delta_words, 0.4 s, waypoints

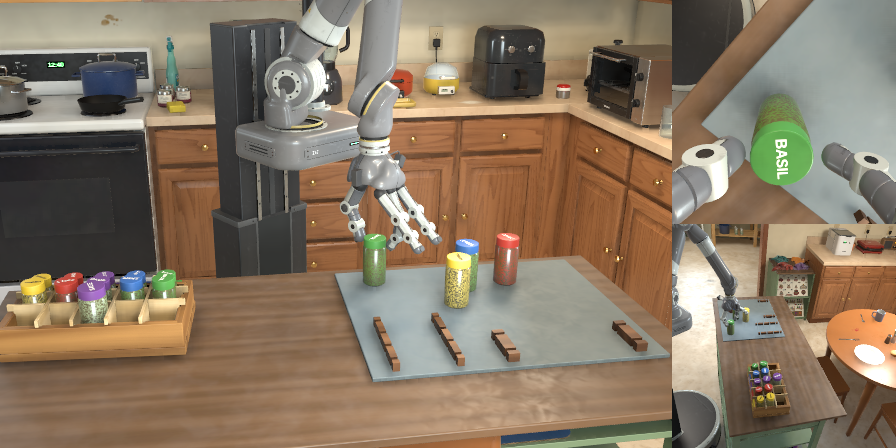R 80 549 1411, 3 100 -2, 76 -4 -64, 56, tips 0 -41 176, 30 125 157, 0 39 178, -30 124 157. Base. Camera 660, 0 35 94, 100 0 0

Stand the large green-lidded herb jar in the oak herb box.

R right 0 tipnear 1 close 10t500505500m500495500r500500500 B500500500
